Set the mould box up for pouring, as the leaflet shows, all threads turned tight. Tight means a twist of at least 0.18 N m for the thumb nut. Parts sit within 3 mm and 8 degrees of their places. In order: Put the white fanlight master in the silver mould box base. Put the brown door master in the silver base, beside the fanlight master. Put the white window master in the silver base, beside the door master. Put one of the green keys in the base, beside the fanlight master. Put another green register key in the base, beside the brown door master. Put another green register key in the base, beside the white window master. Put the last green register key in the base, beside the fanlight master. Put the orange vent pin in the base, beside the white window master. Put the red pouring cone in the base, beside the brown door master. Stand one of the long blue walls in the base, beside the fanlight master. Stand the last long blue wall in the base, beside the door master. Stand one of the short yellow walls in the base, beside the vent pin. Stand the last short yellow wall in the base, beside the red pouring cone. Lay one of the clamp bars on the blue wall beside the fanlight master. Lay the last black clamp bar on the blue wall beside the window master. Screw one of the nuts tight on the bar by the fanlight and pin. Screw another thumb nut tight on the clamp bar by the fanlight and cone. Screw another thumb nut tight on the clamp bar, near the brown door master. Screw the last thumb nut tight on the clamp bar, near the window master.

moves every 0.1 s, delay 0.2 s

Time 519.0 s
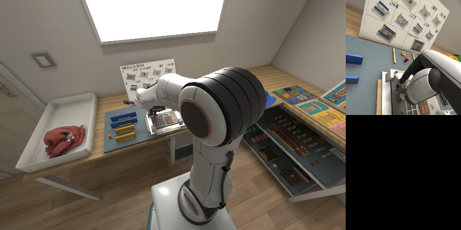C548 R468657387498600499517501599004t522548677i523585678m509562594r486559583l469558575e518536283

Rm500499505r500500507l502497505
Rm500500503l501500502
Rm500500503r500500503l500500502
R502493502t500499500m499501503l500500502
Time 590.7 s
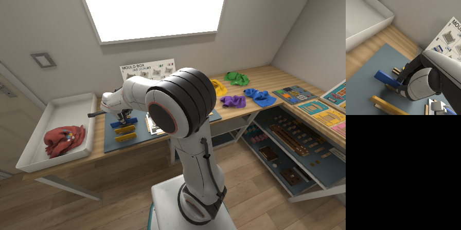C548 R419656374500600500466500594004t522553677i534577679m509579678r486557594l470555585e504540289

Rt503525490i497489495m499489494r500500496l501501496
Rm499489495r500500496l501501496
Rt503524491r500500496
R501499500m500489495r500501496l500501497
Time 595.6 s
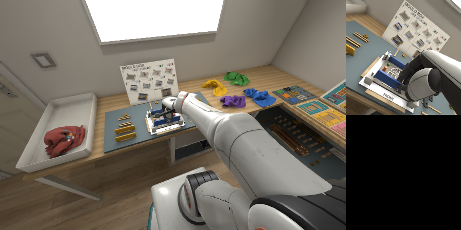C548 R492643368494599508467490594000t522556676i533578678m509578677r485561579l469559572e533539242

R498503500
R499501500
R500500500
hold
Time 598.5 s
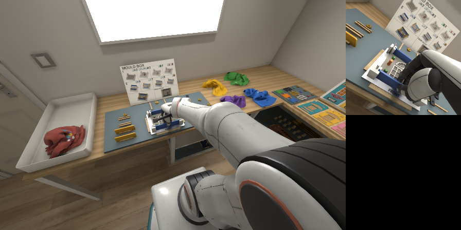C548 R492653368498600503466496594002t522555677i533578678m509578678r485561579l469559572e532537252

Rt500499500i500502500m500502500
Rt500498500i500502500m500502500
Rt500494500i500505500m500506500r500499502l500499502
hold
Rm500503500r500497508l501497507
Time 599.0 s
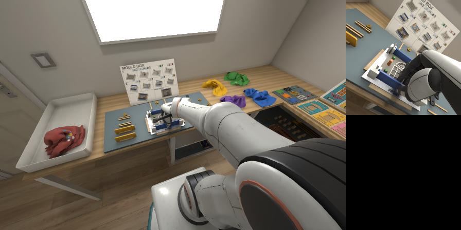C548 R492653368498600503466496594007t522553677i533581678m509581678r485561580l469559572e532537252

Rr500498505l501499504
Rr501496506l501498508
Rr501498505l501499506
hold
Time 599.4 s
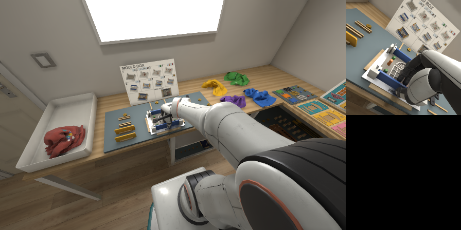C548 R492653368498600503466496594015t522548677i533585678m509585678r486558586l469557578e532537252

Rr500500503l501500502
Rr499501502
R500497500r499501502l500500501
R498487500
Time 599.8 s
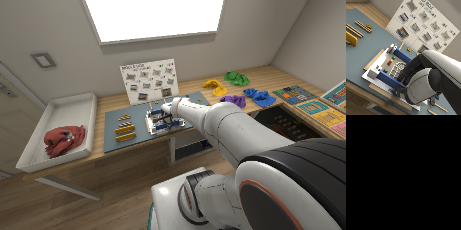C548 R492653368498600503466496594015t522548677i533585678m509585678r486556592l470556584e532537252

R493475499r500501501
R479469498
R463470498499500499500t500499500i500501500m500501500
R450480497
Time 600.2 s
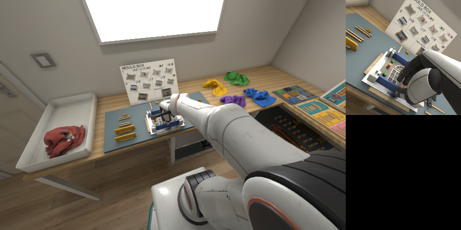C548 R485643367498600503466496594015t522548677i533585678m509585678r486557593l469556585e534538248

R445491496499500499500
R442497496
R441499496499500500500
R442501496
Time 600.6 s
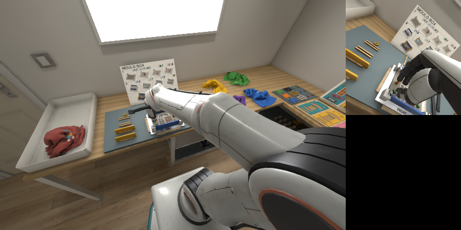C548 R461639366500600502466498594017t521547677i533586678m509586678r486557593l469556585e536536257

R442502496499499501500
R445504496499499501500
R451508496499500501500
R469514497499500501500
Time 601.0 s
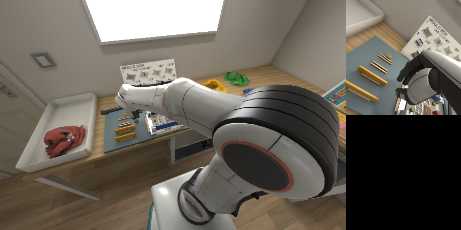C548 R437640363501600501466500594017t521547677i533586678m509586678r486557593l469556585e526535271

R487518498
R498513500
hold
R502500500
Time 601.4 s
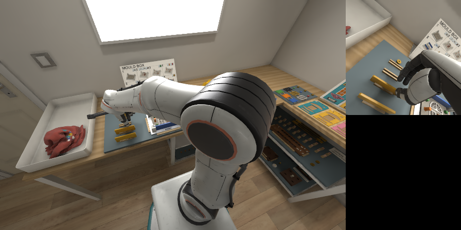C548 R430646363501600500466500594017t522547677i533586678m509586678r486557593l469556585e519535276

hold
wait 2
R502499500
hold
R502499499
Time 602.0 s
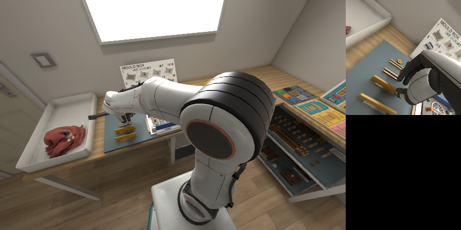C548 R431646363500600500466500594017t522547677i533586678m509586678r486557593l469556585e519535276

hold
hold
hold
R499505500
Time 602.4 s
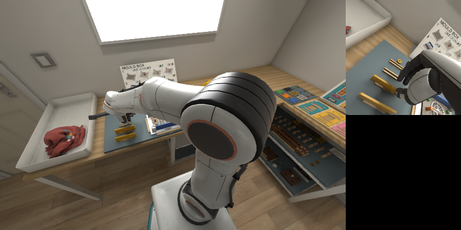C548 R431646363500600500466500594017t522547677i533586678m509586678r486557593l469556585e519535276

R498511501
R498518501
R500519500
R501517499
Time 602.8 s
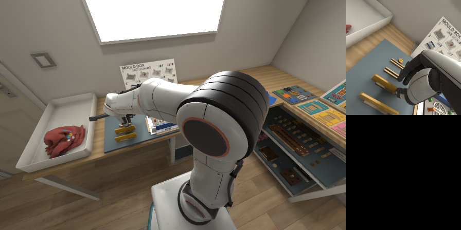C548 R430651363500600500466501594017t522547677i533586678m509586678r486557593l469556585e517536278

R501511500
R501506500
hold
hold
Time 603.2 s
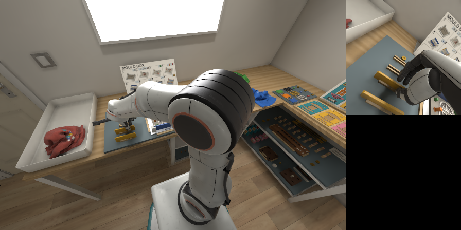C548 R430656363500600499466501594017t522547677i533586678m509586678r486557593l469556585e514536280

Rt500503500i500497500m500498500
Rt500506500i500495500m500495500
Ri500494500
Rt500505500i500494500m500495500
Rt500505500i500494500m500495500
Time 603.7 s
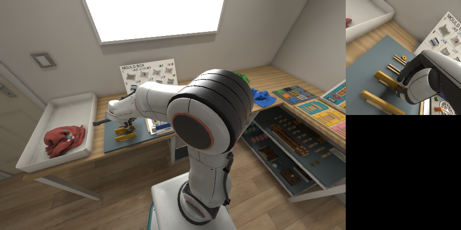C548 R430656363500600500466500594008t522552677i533581678m509582678r486557593l469556585e514536280

Rt500505500i500494500m500495500
Rt500500499i500499499m500495500
Rt501510497i499495498m499497498r500500499l501500499
Rt502520493i498491496m499494496r500500496l501501496
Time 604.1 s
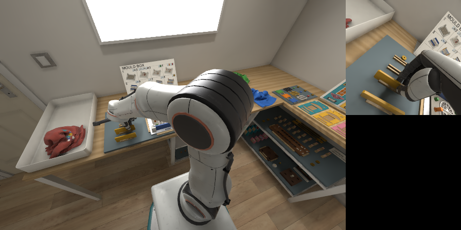C548 R430656363500600500466500594003t522553678i534577679m509578678r486557593l469556585e514536280

Rt502528489i497487495m499491494
Rt502526490r500500496l501501496
Rm499489495r500500496l501501497
Ri497486495r500501496l501501497
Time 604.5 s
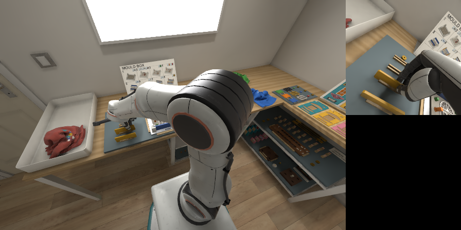C548 R430656363500600500466501594000t522556676i534577678m509577677r486557590l470557581e514536280

Rr500501496l500501497
Rr500501496l500500497
R501497500r500501496l500501497
R501487500
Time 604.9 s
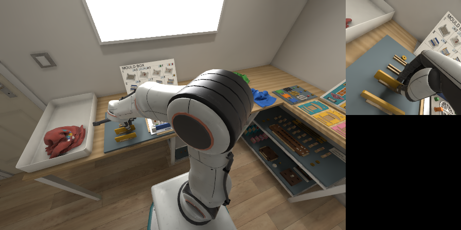C548 R430656363500600500466500594000t521555676i534577679m509577678r486558585l470558577e514536280

R501475500r499501497l500501497
R501468500
R502467500500498500500r499502498
R505467501500494500500
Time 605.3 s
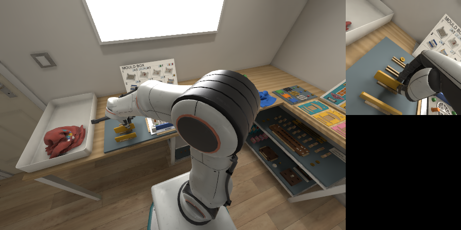C548 R430649363500600500466500594000t521555676i534576679m509577678r486559581l469559573e518536277

R508469503500491500500
R511478506500487500500
R512488507500485501500
R513494507500484501500
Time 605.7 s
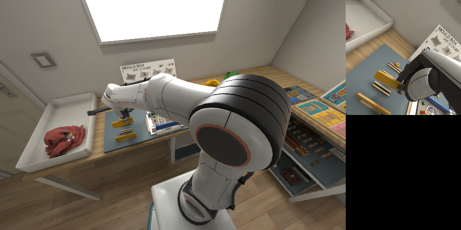C548 R432636364500600501456499590000t521555676i534576679m509577678r485560580l469559573e524535273

R513495507500483501500
R514497507500483501500
R513499507500484501500
R513500506500485501500
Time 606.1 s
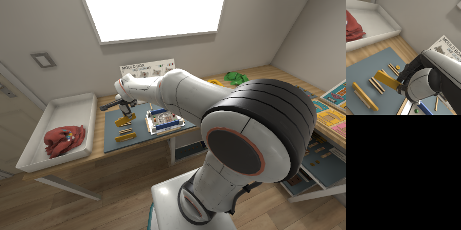C548 R438634368499600501434499575000t521555676i534576679m509577678r485560580l469559573e526535271

R513500507500484501500
R514499507500482501500
R514499508500482501500
R514500508500482501500
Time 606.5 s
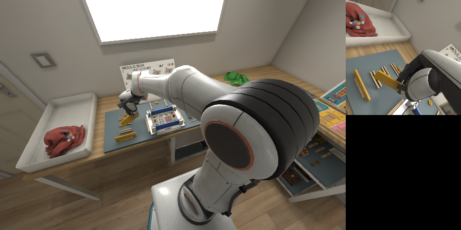C548 R442634371498600501420498559000t521555676i534576679m509577678r485560580l469559573e525535273

R516500509500478500500
R519500511500475501500
R522499513500472502500
R524500513499469501500
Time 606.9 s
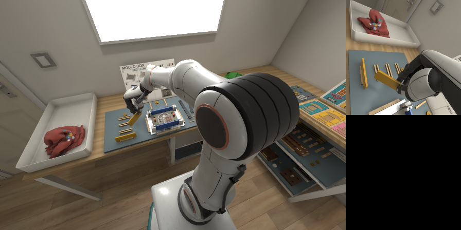C548 R450634375497600501404497528000t521555676i534576679m509577678r485560580l469559573e523536281

R525502513499468500500
R524505514499468500500
R520510511498475500500
R512519506498486499500
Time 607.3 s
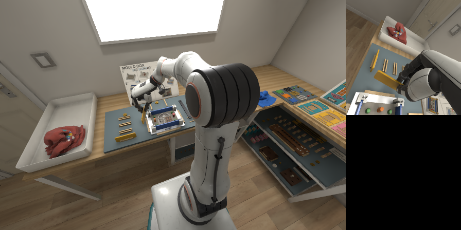C548 R458634380495600500401495487000t521555676i534576678m509577678r485560580l469559573e520540298

R505519501499493499500
R502510499
hold
hold
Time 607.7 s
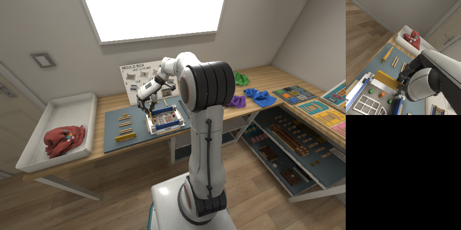C548 R462640382494600498406494467000t521555676i534576678m509577678r485560580l469559573e519543306

hold
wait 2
R500499498
hold
hold
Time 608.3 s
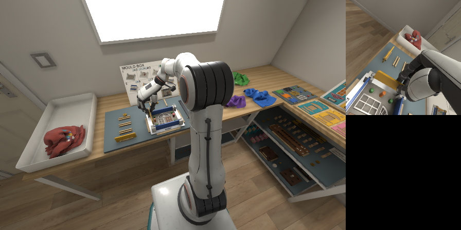C548 R462641382495600497406495467000t521555676i534576678m509577678r485560580l469559573e519543306

hold
R501500500497501500500
R501501501495501500500
R501502501494501501500
R501501501495501501500
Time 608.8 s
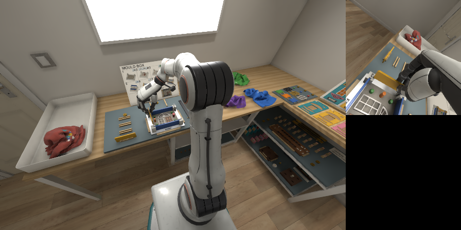C548 R462641382495600495405494468000t521555676i534576678m509577678r485560580l469559573e518544308

R501504500
R500506499
R500504500
R500502502
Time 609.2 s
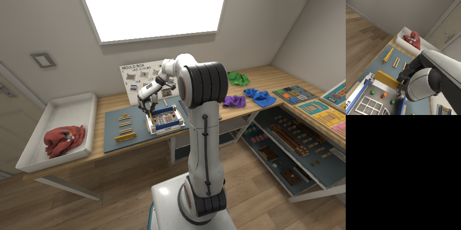C548 R462643382494599489405491470000t521555676i534576678m509577678r485560580l469559573e518546311

R500501501502500501500
R501501498503500501500
R502501497504500501500
R501502497504500501500
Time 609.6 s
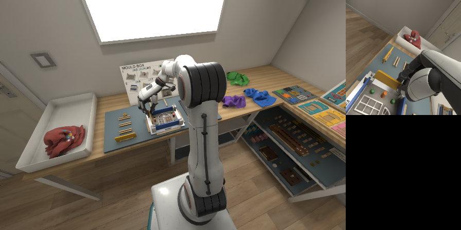C548 R462644383494599491405491469000t521555676i534576678m509577678r485560580l469559573e518545310

R501502497503500501500
hold
hold
hold
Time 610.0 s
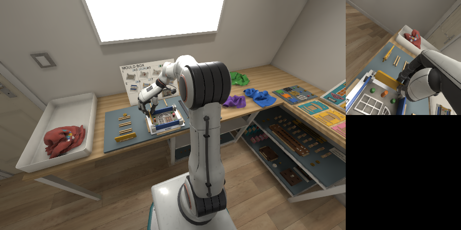C548 R462645382492600495405491469000t521555676i534576679m509577678r485560580l469559573e519544308

R501504499
R501510499
R501514499
R501515499t503524491i497486494r500501499
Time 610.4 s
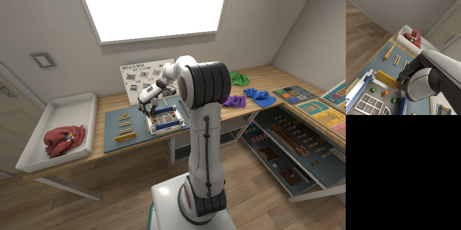C548 R462647382492600495405491469000t521555676i534576679m509577678r485560580l469559573e518545309

R501513499
R500510499
R501505499
R501501499
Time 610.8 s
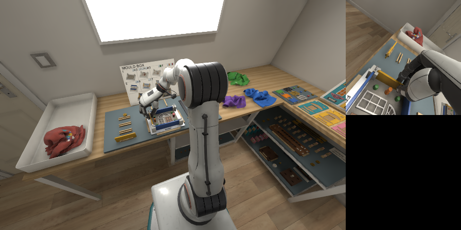C548 R462653382492600495405491469000t521555677i534576678m509577678r486561579l469559572e518546311

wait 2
Rt501513496i498493497m500495497
Rt500501500i500499500m500499500
Rt500499500i500501500m500501500
Rt500499500i500501500m500501500
Rt500498500i500502500m500502500
Rt500498500i500503500m500503500
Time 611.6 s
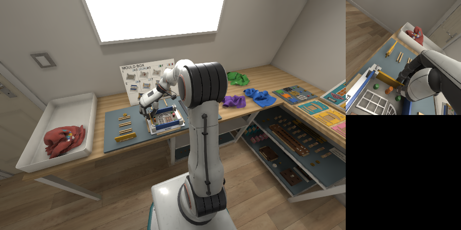C548 R462654382492600495405491469004t521553677i534578679m509579678r486561579l469559572e518546311

Rt500494500i500507500m500507500r500498505l501498504
Rt500496500m500505500l500498504
Ri500504500r500496506l501498508
Rr500499507l501498506
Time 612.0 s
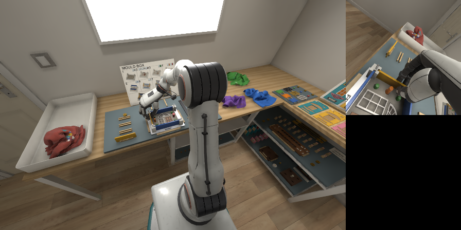C548 R462654382493600495405491469013t521549677i534583678m509584678r486559582l469558575e518546311

Rr500499506l500500504
Ri500499500r500500506l500500502
Rr500500503l501500503
Rr500500503l501500502
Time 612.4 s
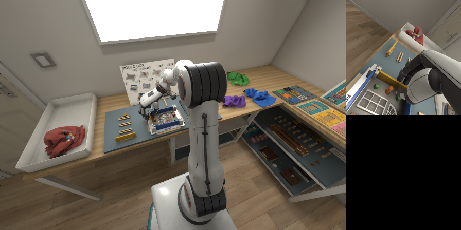C548 R462654382493600495405491469016t521548677i534585678m509585678r486557590l469556581e518546311

Rl501500502
R501492499l500499501
R501479499
R498468496500504500500
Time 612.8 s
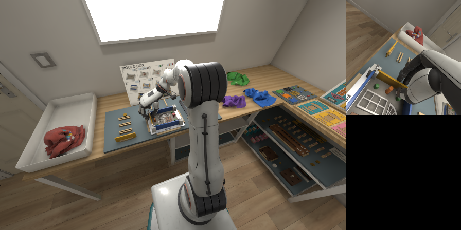C548 R462653382492600495405491469015t521548677i534584678m509585678r486557594l470556584e518546311

R493464490500512499500
R488471483501520499500t500499500i500502500m500501500
R484486479501526499500
R482496476501530498500
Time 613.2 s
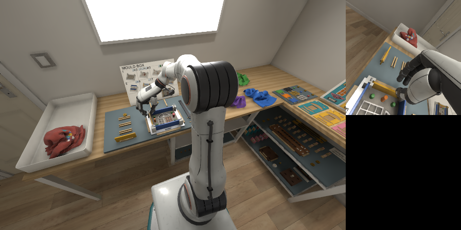C548 R459640378493600497401492485016t521548677i534585678m509585678r486557594l469555584e520540298

R482499475501532498500
R483499477501529499500
R485500480501525499500
R487500482501522499500
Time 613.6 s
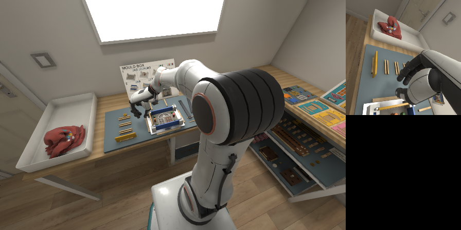C548 R452639369495600500405496530018t521547677i534586678m509586678r486557594l469555584e524535278

R489499484501519499500
R491499487501516499500
R492499489500514499500
R492499490500514499500
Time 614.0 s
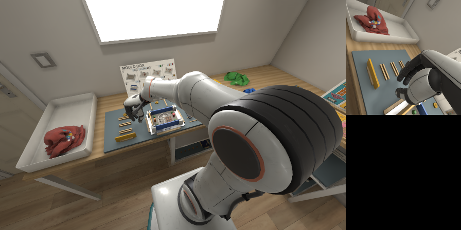C548 R447639363497600501417497556018t521547677i534586678m509586678r486557594l469555584e529535267

R492499490500514500500
R492499489500513500500
R492500489499513499500
R492499490499513499500
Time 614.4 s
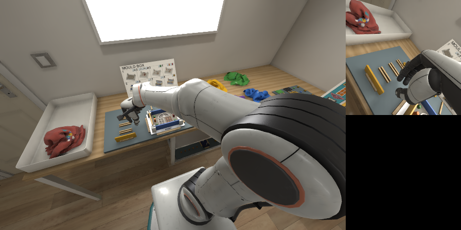C548 R443639358498600502430497572018t521547677i534586678m509586678r486557594l469555584e532535264

R492499491500513499500
R492500490500514499500
R491502488499517499500
R490504487499518499500
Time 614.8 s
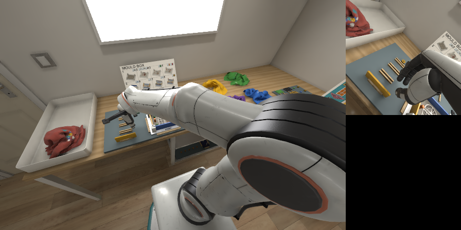C548 R439639353499600501446499584018t521547677i534586678m509586678r486557594l469555584e533535264

R491507489500516500500
R495515493500510500500
R499519497
R500512499
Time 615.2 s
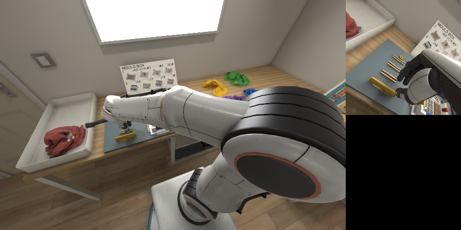C548 R436643349500600500465500594018t521547677i534586678m509586678r486557594l469555584e530535268

hold
R501499500500500500500
hold
R501502500
R500507501
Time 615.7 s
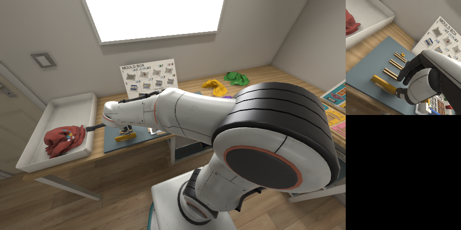C548 R436646348500600500466500594018t521547677i534586678m509586678r486557594l469555584e528535269

R499513501
R500518501
R500519500
R501516500
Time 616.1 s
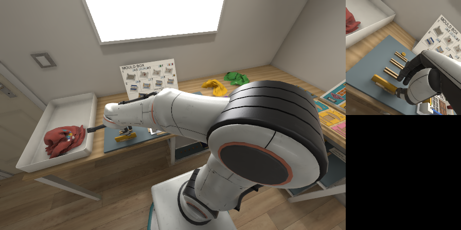C548 R435651349501600499466501594018t521547677i534586678m509586678r486557594l469555584e526535271

R501511500
R501504500
hold
hold
